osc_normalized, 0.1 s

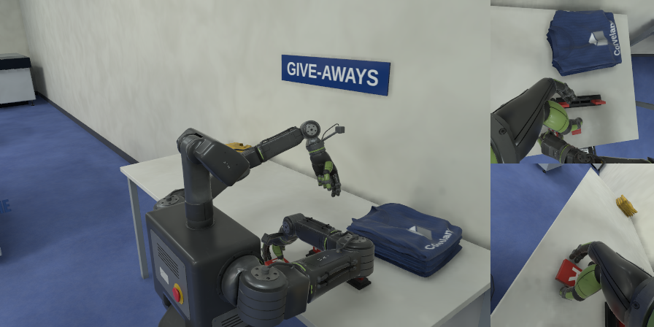R 395 212 14, 1 0 -100, 6 100 1, 64, tips 15 8 124, 24 87 126, 6 86 125, -10 40 66, -21 39 59. L 593 136 267, -41 -63 -66, -74 -19 65, 39, tips 15 -20 125, 23 -74 126, 6 -74 125, -10 -41 66, -21 -40 59. Base. Camera -340 -766 828, 51 79 -34, 83 -55 -3

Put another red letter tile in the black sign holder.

[0.001, 0.001, 0.003, 0.000, 0.000, 0.000, 0.29, 0.000, 0.039, -0.009, -0.003, -0.022, -0.003, 0.000, -0.023, -0.006, 0.000, 0.000, 0.000, 0.000, 0.000, 0.000, 0.000, 0.000, 0.000, 0.000, 0.000, 0.000, 0.19, 0.000, 0.000, 0.000, 0.000, 0.000, 0.000, 0.000, 0.000, 0.000, 0.000, 0.000, 0.000, 0.000, 0.000, 0.000, 0.000, 0.000, 0.000]
